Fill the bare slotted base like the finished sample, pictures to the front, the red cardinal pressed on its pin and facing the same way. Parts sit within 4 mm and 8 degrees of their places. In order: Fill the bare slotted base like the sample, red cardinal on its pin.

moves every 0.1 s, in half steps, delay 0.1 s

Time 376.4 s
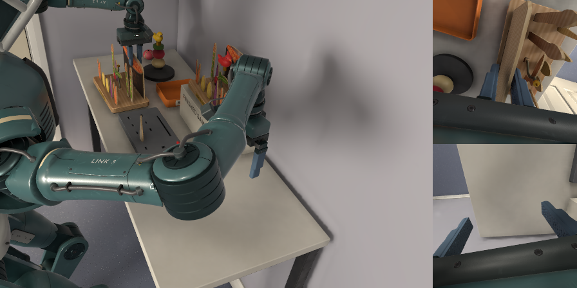C537 R526639416501600501444500583110e500591345 L443665570500600500413500450020e374603541

L503434497
L506432490e505470494
L518442470e509468492
L529456448
L540474426499502502500
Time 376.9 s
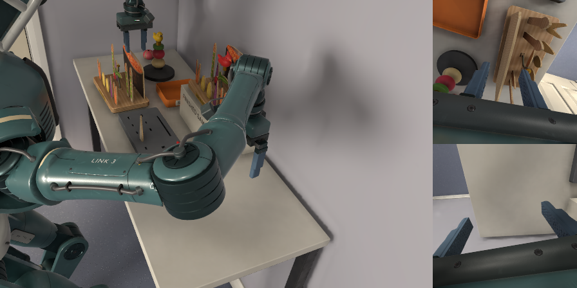C537 R526639416501600501444500583110e500591345 L445650567501600500413501450050e375597540

L546488413
L550498409
L550504409
L550510409500502500500e542488486
L549514407e549490484
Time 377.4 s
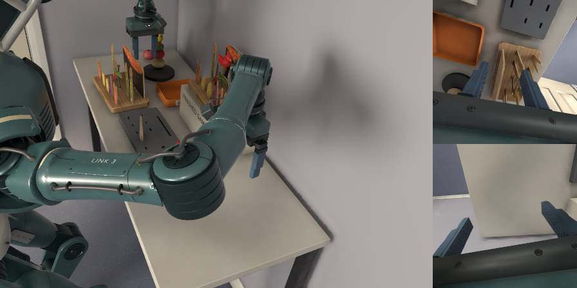C537 R526639416501600501444500583110e500591345 L457647544500600500413500451050e383593537

L549516407e553494482
L550520409e555496479
L549522410e558498476
L549524410500502500500e562500472
L548526412
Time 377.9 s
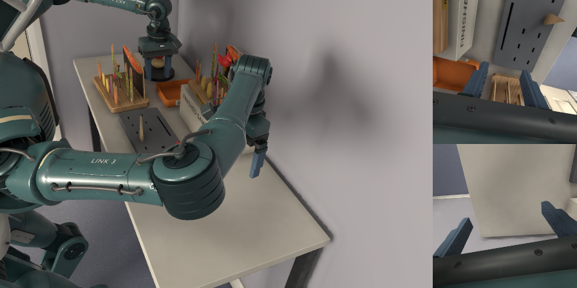C537 R526639416501600501444500583110e500591345 L470651519499600500412500452050e397591532

L549526410
L549526413
L549526413
L548530412498502499500
L546532413
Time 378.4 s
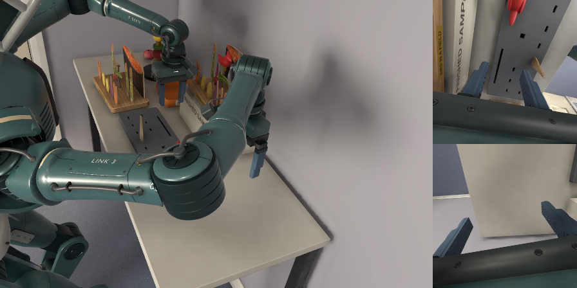C537 R526639416501600501444500583110e500591345 L483658495499600500412500453050e415594522

L544540419e556516445
L540546429
L525546453
L513540476
L504522493
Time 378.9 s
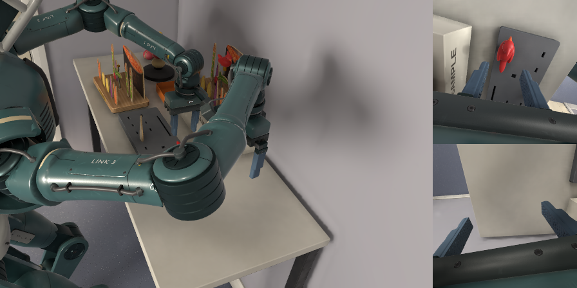C537 R526639416501600501444500583110e500591345 L494669476499600500412499453050e428599508

L503508497501502498500
hold
hold
L500518500
L500540500
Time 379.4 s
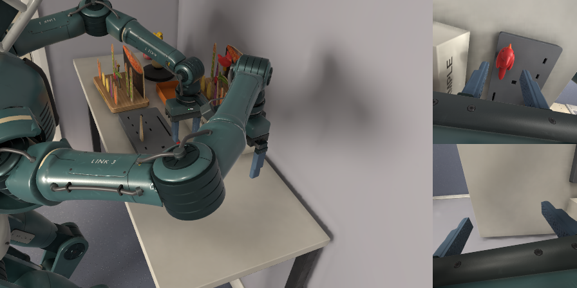C537 R526639416501600501444500583110e500591345 L495672475500600500411500454050e429601507

L500552500500502500500
L500554500
L500548500
L500540500
L500522500
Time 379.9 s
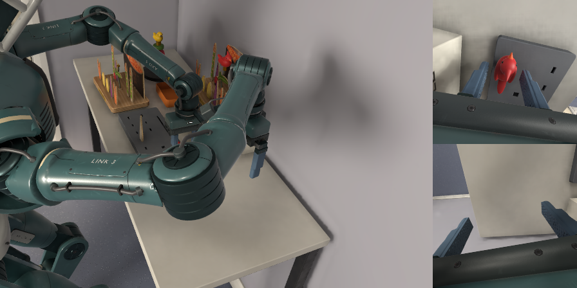C537 R526639416501600501444500583110e500591345 L495685475500600500411500455050e431608507

hold
hold
L500500500500500500460
L500500500500500500460
L500500500500500500460
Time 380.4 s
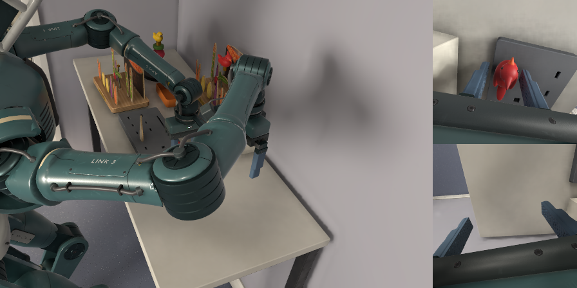C537 R526639416501600501444500583110e500591345 L495688475500600501411500455044e431609507

L500500500500500500460
hold
hold
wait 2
L500476500
L499452502
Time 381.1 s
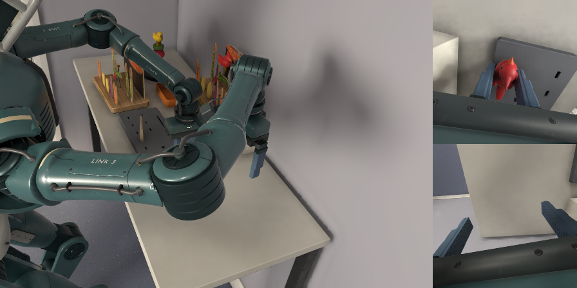C537 R526639416501600501444500583110e500591345 L495688475500600501411500455031e431609507

L491436513
L481432528
L464434551499498502500
L451440569
L442450579
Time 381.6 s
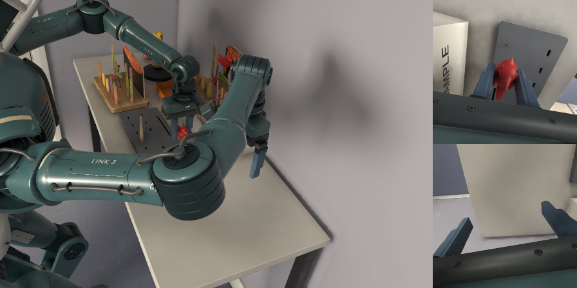C537 R526639416501600501444500583110e500591345 L491672481500600500411501454031e425600513

L439456582e427468556
L441460583
L439460585
L439462585500498500500
L439460585
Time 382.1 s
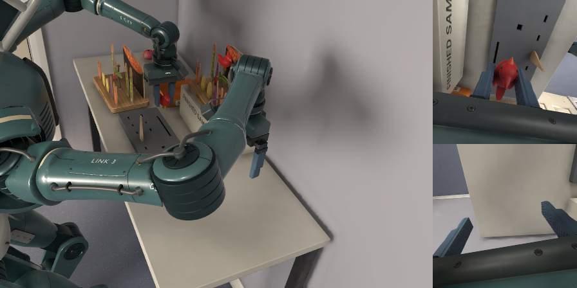C537 R526639416501600501444500583110e500591345 L475660503500600500411500454031e405593528

L439460582
L439460582500498503500e428488522
L441462583
L441462583
L441466583500498500500
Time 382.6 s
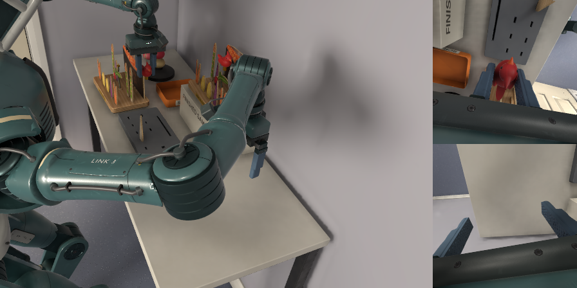C537 R526639416501600501444500583110e500591345 L458649525500600500412500453031e384591536

L438470587
L437476588
L437482588502498501500e446506504
L437490588e451506502
L438498587
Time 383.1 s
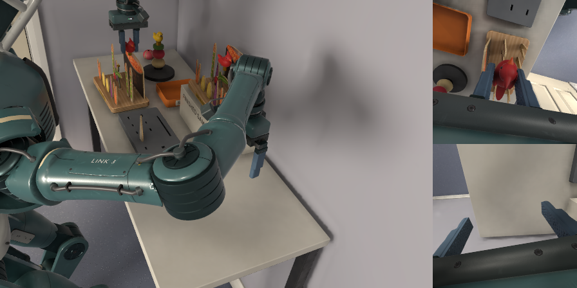C537 R526639416501600501444500583110e500591345 L441642549500600500413500451031e367593539

L447516573
L459532557500498500500
L477542533
L491544513
L499528502
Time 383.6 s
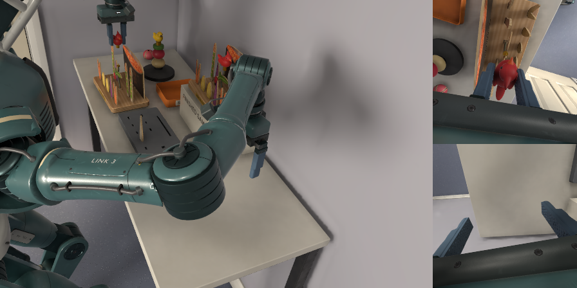C537 R526639416501600501444500583110e500591345 L429647566500600500413500450031e359598540

hold
hold
hold
hold
L500520500
L497540500
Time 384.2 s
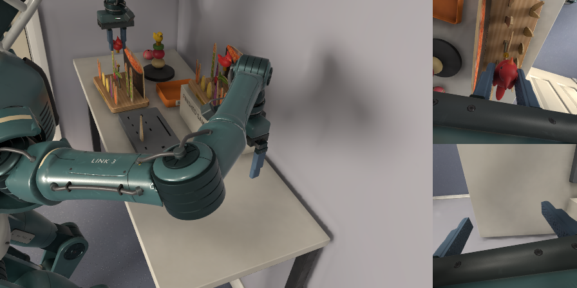C537 R526639416501600501444500583110e500591345 L429651566500600500413500450031e358600540

L497550500
L500542500
L500528500
L500514500
L500510500
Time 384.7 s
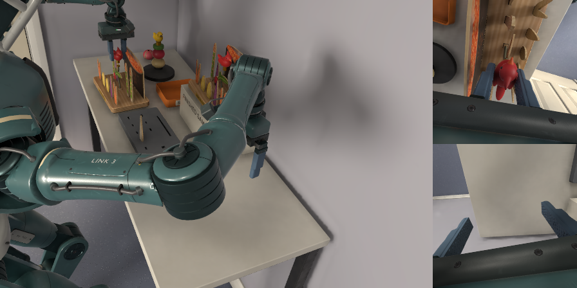C537 R526639416501600501444500583110e500591345 L429661566500600500413500450031e358602541

L500508500
hold
hold
hold
L502500494
L506500490
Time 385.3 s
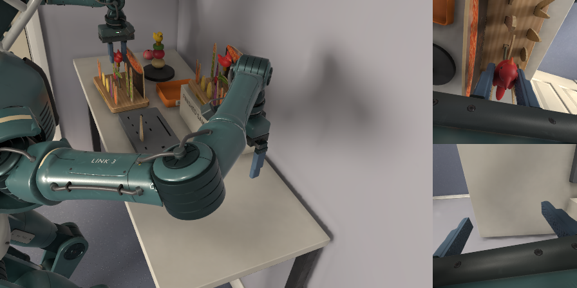C537 R526639416501600501444500583110e500591345 L429662566500600500413500450031e358603541

L506500490e506492500
L505502494
L503504497
L500506500
L497508503
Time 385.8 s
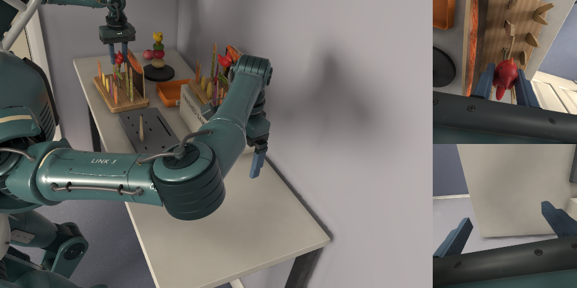C537 R526639416501600501444500583110e500591345 L430663564500600500413500450031e359602541

L495508506
L495512506
L497516503
L497518500
L497522500
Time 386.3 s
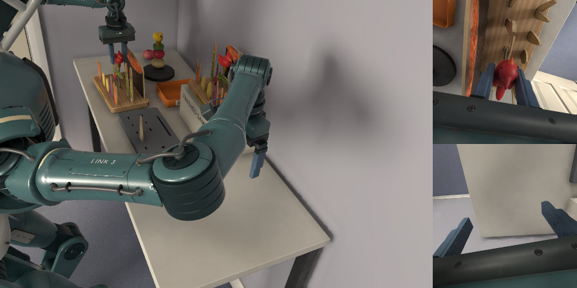C537 R526639416501600501444500583110e500591345 L429663565501600500413501450031e359602541

L497526500
L497528500
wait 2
L496530502
L494534500
L493536502
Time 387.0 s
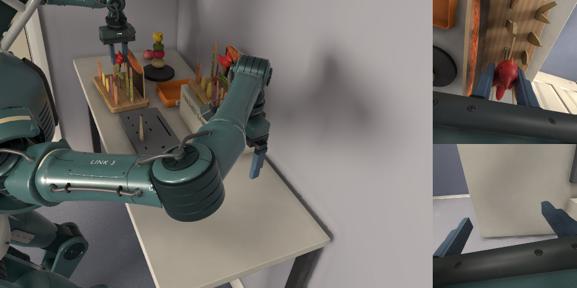C537 R526639415501600501444500583110e500591345 L430663565501600501413502450032e359603541

L494536500
hold
L494536500
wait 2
L494518500
L494504500497500503524
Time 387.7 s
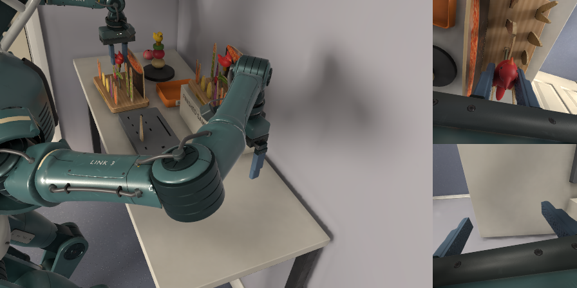C537 R526639415501600501444500583110e500591345 L430663565501600501413502450031e359603541

L496500502
hold
hold
hold
hold
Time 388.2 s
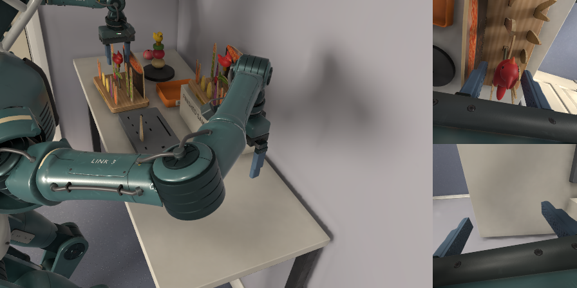C537 R526639416501600501444500583110e500591345 L429663565500600500413500450055e359603541

L500496500
L500478500
L501456498
L501436498
L500420500
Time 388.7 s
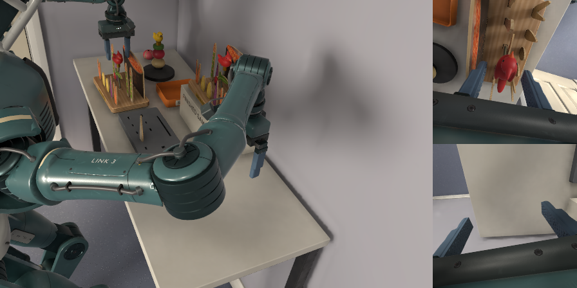C537 R526639416501600501444500583110e500591345 L429657565500600500413500450055e358601541

L500418500e505470494
L500424500e508468494
L502438501
L500458500
L500480500
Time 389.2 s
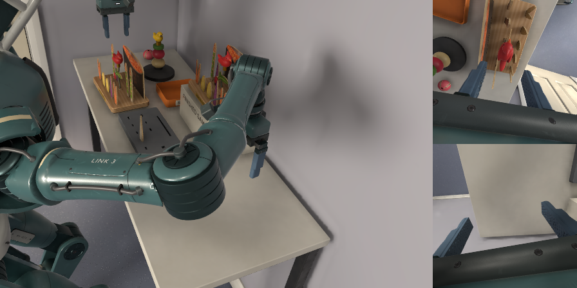C537 R526639416501600501444500583110e500591345 L429637565500600500413500450055e360595539

hold
hold
hold
hold
hold
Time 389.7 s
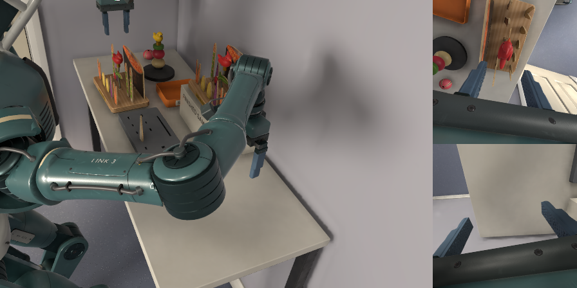C537 R526639416501600501444500583110e500591345 L429636565500600500413500450055e360594539

hold
hold
hold
hold
hold
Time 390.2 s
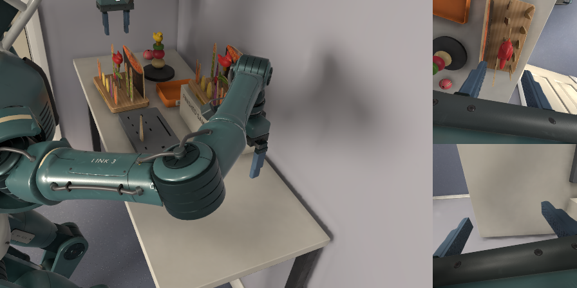C537 R526639416501600501444500583110e500591345 L429636565500600500413500450055e360594539

done
